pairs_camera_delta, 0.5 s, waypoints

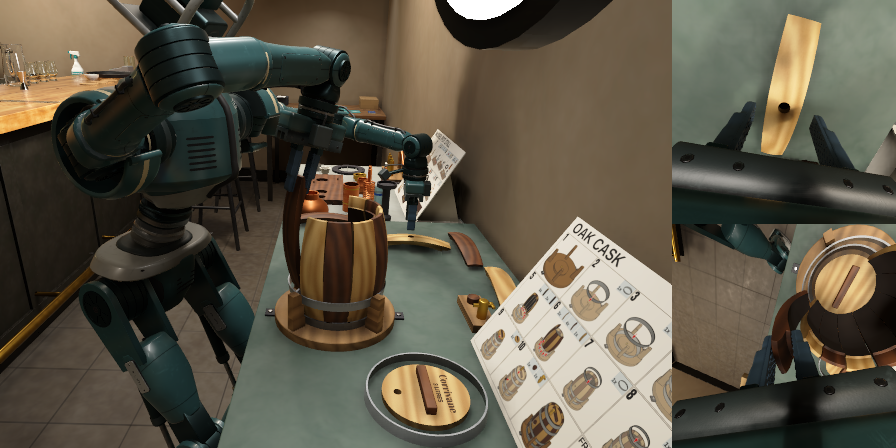R -68 -69 835, -26 94 22, 82 10 56, 20. L 205 -9 1294, -3 93 36, 9 -35 93, 66. Base. Camera 531, 4 -93 -36

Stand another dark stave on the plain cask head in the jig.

R: position x=+9 y=+58 z=+27 rotation rx=+0.0 ry=+0.0 rz=-0.1 grip=-18 | L: position x=+5 y=+47 z=+19 | base forward=+0 left=+0 turn_left=+0.0
